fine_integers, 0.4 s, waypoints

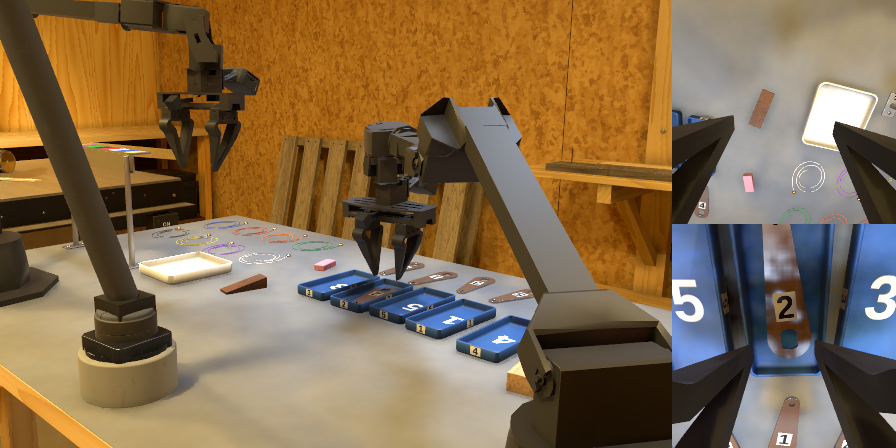R 445 -25 40, 5 -2 -100, 3 100 -2, 41. L 277 203 202, -3 -1 -100, -5 100 -1, 66. Camera -398 -602 321, 76 61 -20, 63 -78 0
44541,-2484,4034,498,30953,-249,4065,27730,20346,20216,810,-31143,102,6600

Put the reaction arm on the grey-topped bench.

44443,-2216,1638,426,31219,276,4070,27726,20351,20215,786,-31154,111,6600
